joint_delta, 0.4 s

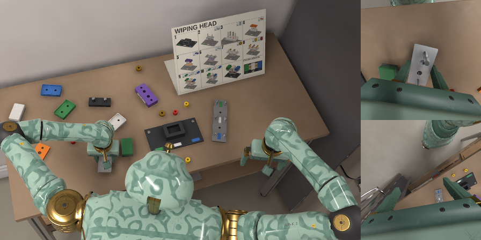R joints 20 134 7 131 164 -91 60, 300 -323 307, 0 0 -100, 0 100 0, 110. L joints 98 51 -111 126 103 -87 109, 376 208 32, 0 0 -100, -12 99 0, 50. Torso joints 321. Base. Camera -275 2 1506, 50 -4 -86, 8 -99 9

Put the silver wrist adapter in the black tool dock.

R499499499499499500499500 L552481522499582463460490 B500500500
